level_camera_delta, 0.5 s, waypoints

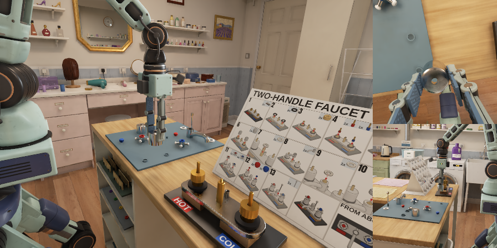R -89 237 629, 0 100 1, 64 1 -77, 43. Base. Camera 362, 1 31 95, 100 -3 0

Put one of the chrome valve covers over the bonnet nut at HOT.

R620464349499500500491 B500500500
